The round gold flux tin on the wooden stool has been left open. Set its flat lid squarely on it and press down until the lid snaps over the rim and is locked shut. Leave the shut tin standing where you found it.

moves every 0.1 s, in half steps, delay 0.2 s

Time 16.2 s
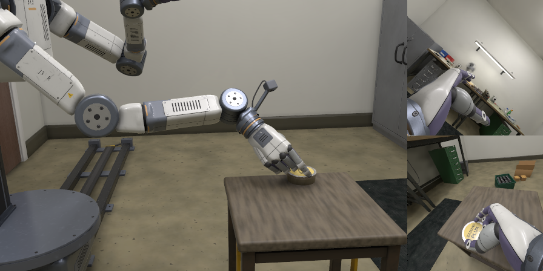C517 R553595487568572514516505401032t516514624i515579625m506545563r490542556l478542551e435560486 L495482550566492425431533436096t515512623i521394624m504394625r487393622l472396602e431546632

R499510503494500499500
R499508503
hold
hold
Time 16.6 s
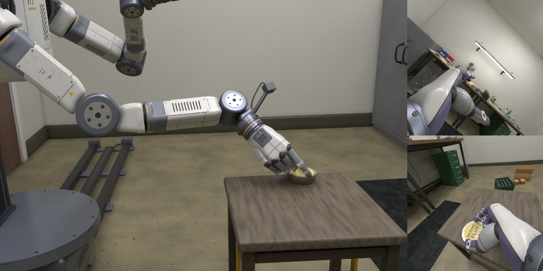C517 R553596487569572511516500401032t517514624i515579625m506545563r490542556l478542551e435560487 L495482550566492425431533436096t515512623i521394624m504394625r487393622l472396602e431546632

R497516502496500501500
R494526502493500500500e501498494
R492536503491500501500e502498492
R491546501489500502500e504498495
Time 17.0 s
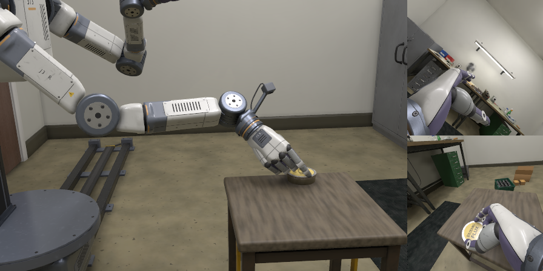C517 R553596488569572511516499401032t517514624i515579625m506545563r490542556l478542551e435560487 L495482550566492425431533436096t515512623i521394624m504394625r487393622l472396602e431546632

R490552499489502502500
R492554498491502504500
R493554497
hold
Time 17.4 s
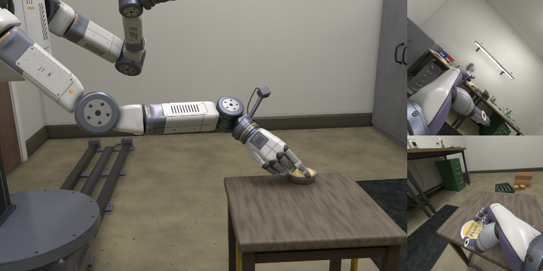C517 R552597488571570506517492402031t523516624i516581625m506545563r490542556l478542551e435559486 L494481550566491425431533436096t515512623i521394624m504394625r487393622l472396602e431546632

hold
R502528492509502511500
R506508487517502511500
R509498485517502511500
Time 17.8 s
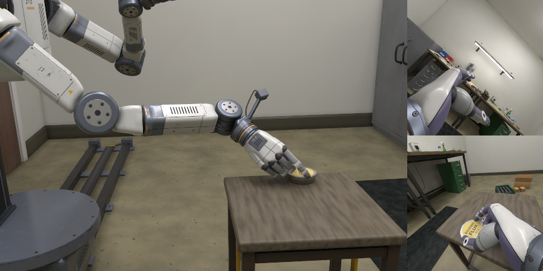C517 R552598488572569504517489402030t527518623i517581625m506545563r490542556l478542551e435560486 L494481550566491425431533436096t515512623i521394624m504394625r487393622l472396602e431546632

R507494486512502507500t495519497i501479497r500501500
R505494490t496514498i501486498m500499502r500500501l500499501
Rt497504500i500496500m500498507r500499503l501498505
Rt498496500i500504500m500500508r500498508l500499506
